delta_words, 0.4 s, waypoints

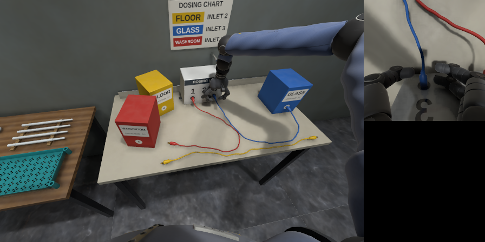R 220 635 756, -1 100 5, -100 -1 -5, 42, tips 0 -33 159, 15 32 160, -15 32 160. Base. Head 0 48. Camera 687, 0 75 66, 100 0 0

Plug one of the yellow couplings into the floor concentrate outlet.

R left 1 up 13 near 8 ccw 1 close 1t500500501i500500500m500501501 B500500500 E500500
